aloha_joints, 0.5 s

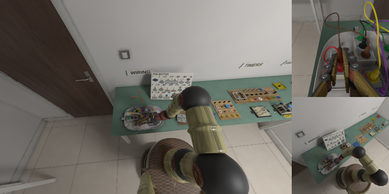R joints 1 -5 83 92 79 61 12, 346 232 72, -5 86 -52, 100 6 1, 10. Torso joints 273. Base. Camera 48 192 932, 56 -2 -83, -3 -100 0
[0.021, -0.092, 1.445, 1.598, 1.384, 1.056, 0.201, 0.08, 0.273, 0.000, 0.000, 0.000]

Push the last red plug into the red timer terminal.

[0.024, -0.084, 1.446, 1.589, 1.384, 1.064, 0.199, 0.00, 0.274, 0.000, 0.000, 0.000]
